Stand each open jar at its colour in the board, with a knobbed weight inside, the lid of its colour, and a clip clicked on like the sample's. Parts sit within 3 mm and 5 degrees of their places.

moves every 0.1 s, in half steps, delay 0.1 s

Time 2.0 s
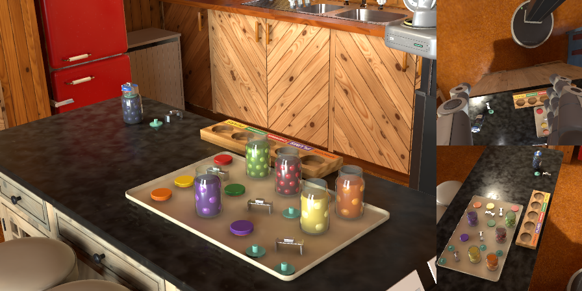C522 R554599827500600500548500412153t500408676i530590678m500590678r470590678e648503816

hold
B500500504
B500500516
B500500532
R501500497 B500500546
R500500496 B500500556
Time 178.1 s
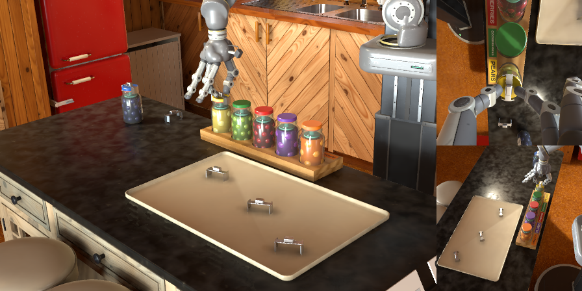C522 R493660762500600500426501433023t500474675i530616665m500520677r470614666e568527758

R500494500r500503498
R500482500i500496503
R494476494t500501500m500499500
R485478486t500501500
R480490482t500500501i500510491m500501501r500508493
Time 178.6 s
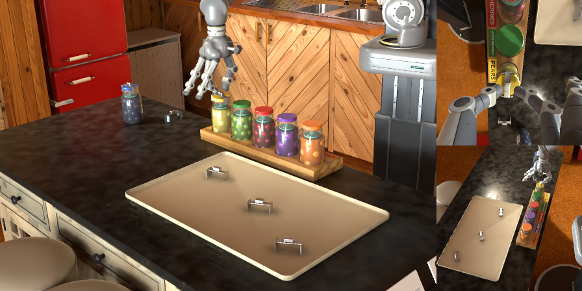C522 R492657761500600500426500433021t500475675i530613666m500519677r470617664e569526757

R484506484t500501500i500507494m500499500r500505495
R489518490t500500501i500511491m500503502r500506494
R495524496m500503501r500504496
R498532497498500501500
R496538498
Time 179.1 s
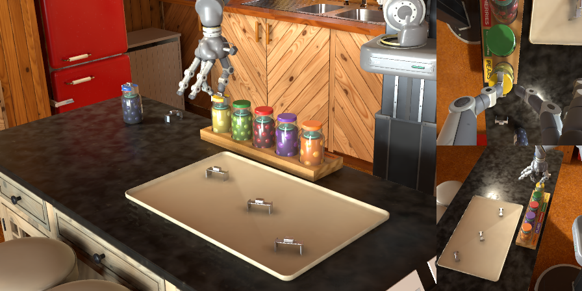C522 R490657758501600501425501433024t500475675i530624657m500522678r470623658e567528755

R496542498r500501500
hold
R498532497
R496520498t500501503
R500506500
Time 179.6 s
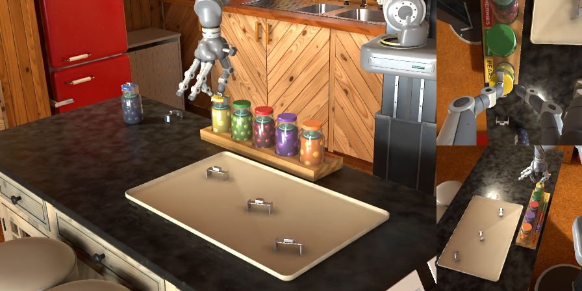C522 R490657758502600502425503434024t500475674i530625657m500523678r470625657e566529755

R505492504t500501503
R514492512
R524500521t500499500
R523512519t500500499
R508522509
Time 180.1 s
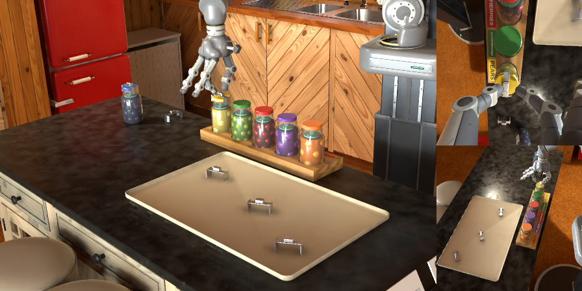C522 R493657761500600500426500433024t500476677i530625657m500523678r470625657e569526757

R501522502t500500499
hold
R502502499
hold
hold
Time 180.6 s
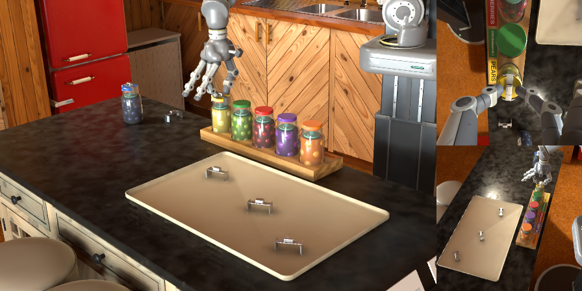C522 R494660762500600500425500433024t500476676i530625657m500523678r470625657e569527758

Rt500505500m500495500
hold
Rt500505500m500495500
Rt500505500m500495500
Rt500505500m500495500
Rt500502499i500497502m500497499r500498502
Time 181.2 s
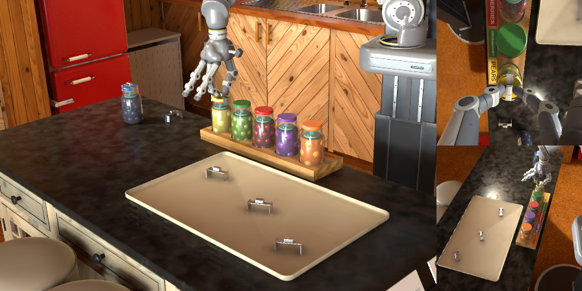C522 R494660762500600500426500433013t500481676i530625657m500517678r470625657e569527758

Rt500502499i500495505m500497499r500496503
Rt500503499i500494505m500496498
R500498500i500494505m500496499r500497503
R500492500r500495504
R500486500i500497502
R500482500
